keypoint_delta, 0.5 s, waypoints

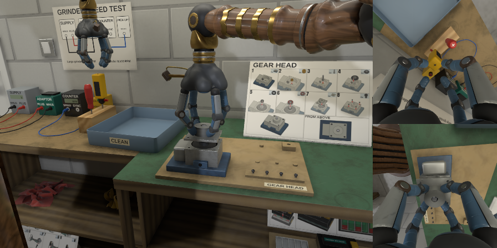R 40 261 708, -2 100 -4, 90 4 44, 46, tips 0 -33 178, 33 0 178, 0 32 178, -32 0 178. L -392 120 1171, 0 100 0, -27 0 -96, 52, tips 0 36 179, 36 0 179, 0 -35 178, -35 0 179. Base. Camera 1251, -1 33 94, 100 4 0

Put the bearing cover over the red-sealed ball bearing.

R493503489526506526499496513t500519491i472499486m499473486r529500484 L500500500498499495500499504i500500499m500500500r500500500 B500500500
